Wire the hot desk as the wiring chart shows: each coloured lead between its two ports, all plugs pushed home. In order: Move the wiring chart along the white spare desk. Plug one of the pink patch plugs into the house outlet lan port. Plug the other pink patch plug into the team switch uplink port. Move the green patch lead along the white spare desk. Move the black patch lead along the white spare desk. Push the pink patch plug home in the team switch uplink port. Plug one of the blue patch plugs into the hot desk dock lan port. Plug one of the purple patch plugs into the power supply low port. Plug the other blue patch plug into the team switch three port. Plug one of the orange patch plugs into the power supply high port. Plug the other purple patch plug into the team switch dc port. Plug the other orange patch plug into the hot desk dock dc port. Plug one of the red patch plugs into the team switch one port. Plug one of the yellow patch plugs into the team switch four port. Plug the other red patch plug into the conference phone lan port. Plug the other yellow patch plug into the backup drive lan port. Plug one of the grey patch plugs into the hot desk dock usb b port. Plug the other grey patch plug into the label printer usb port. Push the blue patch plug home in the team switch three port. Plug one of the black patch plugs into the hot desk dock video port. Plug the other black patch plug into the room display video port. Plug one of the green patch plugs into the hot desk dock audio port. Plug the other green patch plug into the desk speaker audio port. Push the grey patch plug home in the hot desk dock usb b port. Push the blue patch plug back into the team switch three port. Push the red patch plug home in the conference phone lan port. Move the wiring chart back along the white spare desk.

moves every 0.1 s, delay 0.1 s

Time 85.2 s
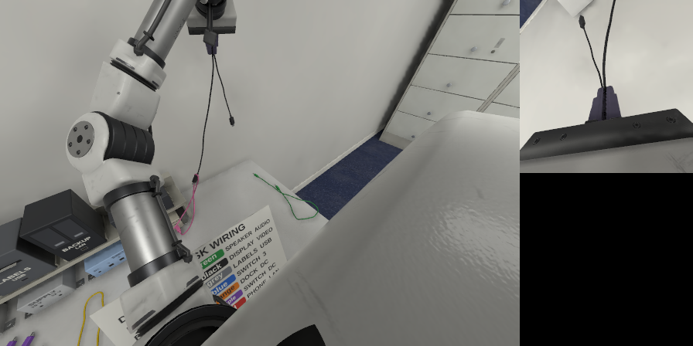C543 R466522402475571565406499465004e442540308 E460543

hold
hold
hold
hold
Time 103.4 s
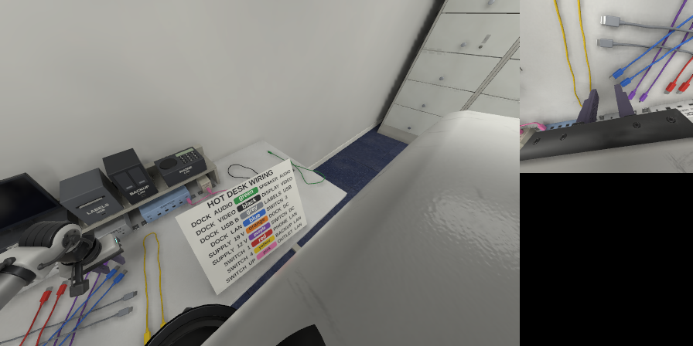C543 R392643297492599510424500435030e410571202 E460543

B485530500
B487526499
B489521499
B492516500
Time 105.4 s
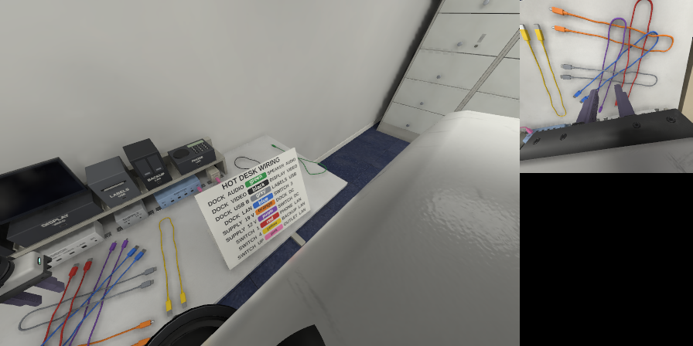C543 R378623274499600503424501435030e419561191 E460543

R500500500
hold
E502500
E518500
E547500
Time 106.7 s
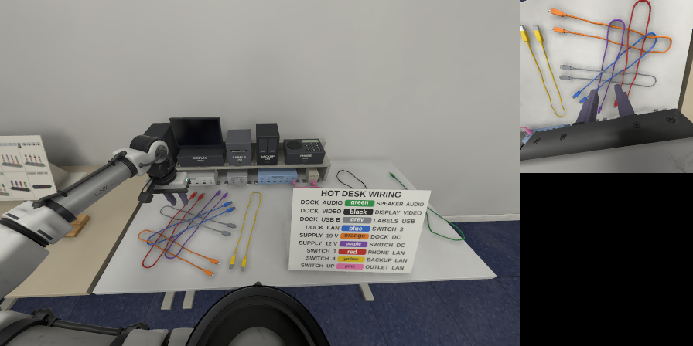C543 R434623342501600503400501497030e413561252 E499543

hold
hold
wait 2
R500500511501502500503
R500500524502504500500
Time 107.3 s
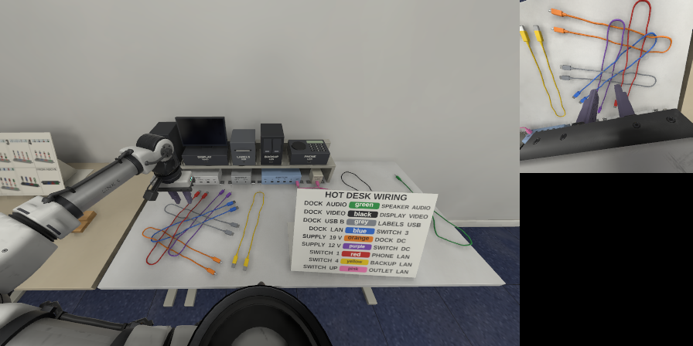C543 R436623342501600503400501499030e414561253 E500543

R500501538503506500500
R499502548505507500500e505507535
R499505553506509500500e507509538
R499511552506509500500e508514537
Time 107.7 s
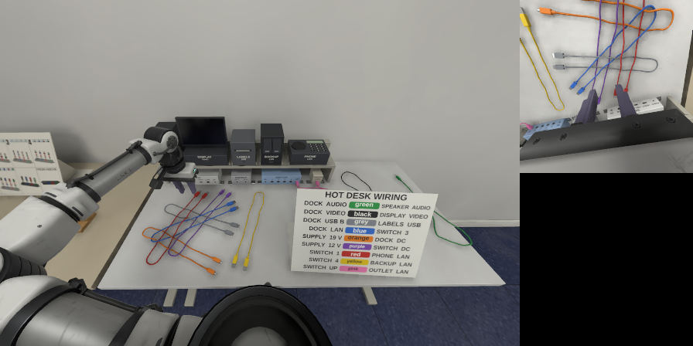C543 R435623357502600507400501507033e415564264 E500543

R499525546506509500500e507521531
R499537538506509500500e506527525
R499545532506509499500e506528521
R499546528506509499500
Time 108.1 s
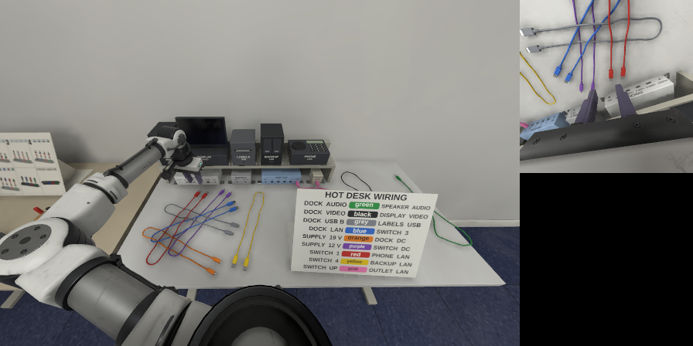C543 R435633376504599514402501520033e418572279 E500543

R499543523505507499500
R499537519504506500500
R499529513503504500500
R499521508502502500500
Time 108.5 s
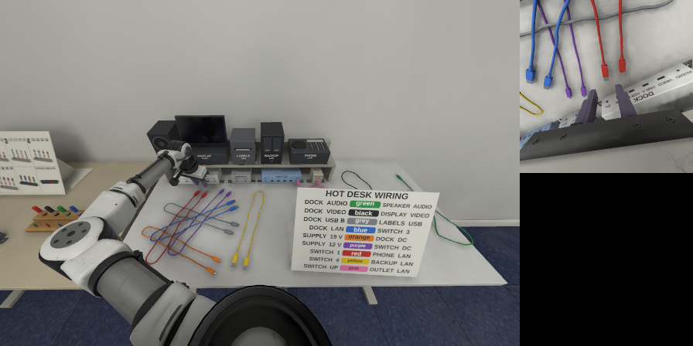C543 R435651387507598520405501532033e421584286 E500543

R500511504501501500500
R500504501
hold
hold
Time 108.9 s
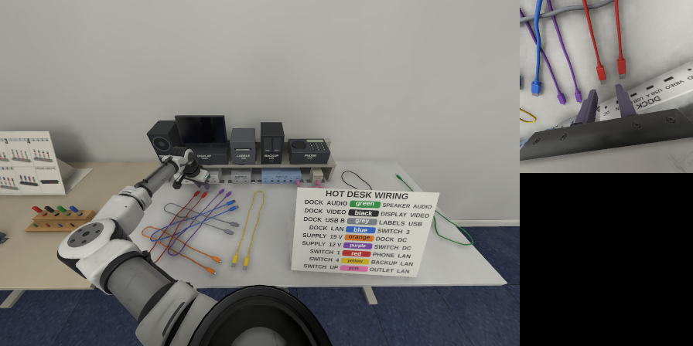C543 R435655389508597521406501533033e421586287 E500543

R499505494500502500500
R498511489500504500500
R498516487500505500500
R498517489500505500500
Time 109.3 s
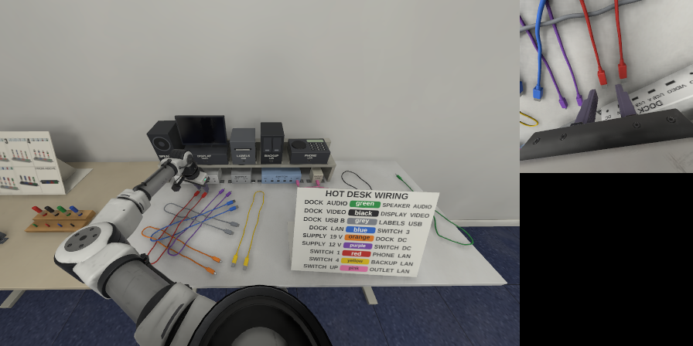C543 R434657386509597521407501536033e420588285 E500543

R499516493
R499513498
R493507502500496500500
R486503504500492500500
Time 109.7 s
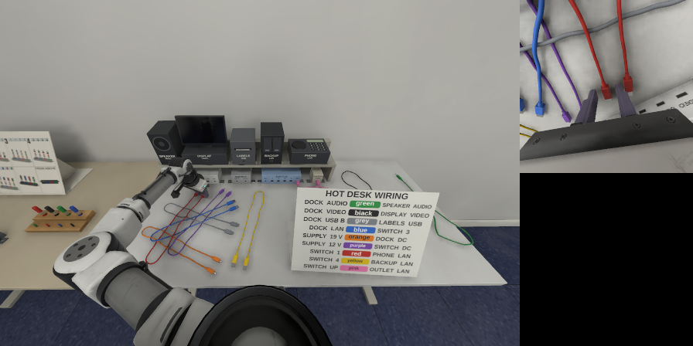C543 R434664383510597521408501540033e420591282 E500543

R480500505500490500500e501497503
R478500505500489500500e501496503
R477499505500488500500
R477500503500488500500
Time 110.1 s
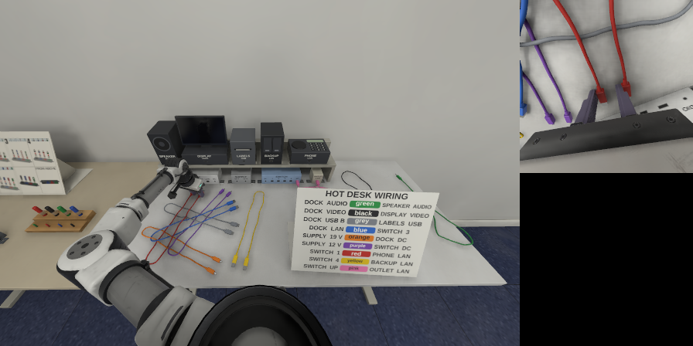C543 R426665385507597522404501527033e420591283 E500543

R477500502500489500500
R477500500501489500500
R477500499501488500500
R476500498500488501500e499495500
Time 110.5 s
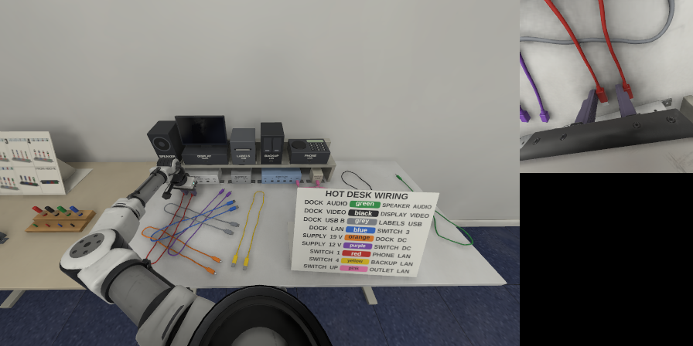C543 R417665386503597523401501511033e421592284 E500543

R477499498500488501500
R477499496500488500500
R480500495500489500500
R484500496500492500500
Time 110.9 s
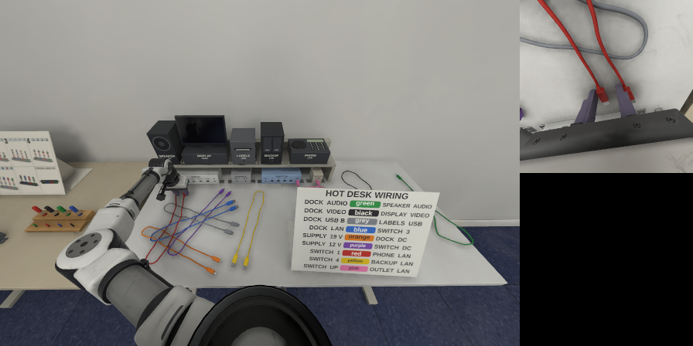C543 R407664385499597523400500493033e420590283 E500543

R491500498500496500500
R497500499500498500500
hold
hold
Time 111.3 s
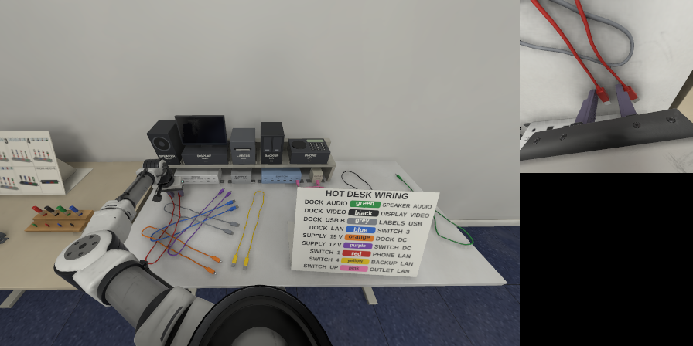C543 R403664384497597523401501485033e420591283 E500543

hold
R502487500
R506473499500501500500
R511458499500506500500e495477494
